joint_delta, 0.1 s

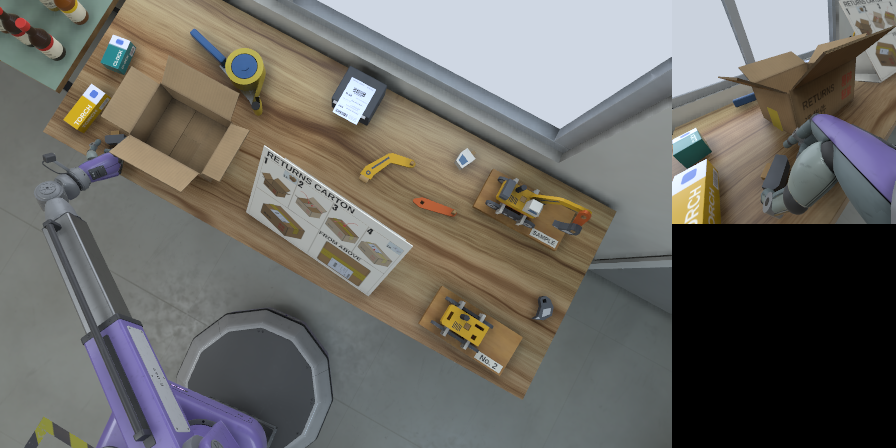R joints -59 70 298 115 68 -14, 625 609 36, 70 37 -61, 47 -88 0, 39, tips 15 8 122, 15 87 123, 7 37 86, -9 31 78, -18 32 70. Torso joints 694. Base. Camera 525 -111 1416, 10 4 -99, 39 -92 1

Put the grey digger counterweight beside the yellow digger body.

R502495504499490504501t500500500i500500500m500499500r500500499l500500500 B500500500
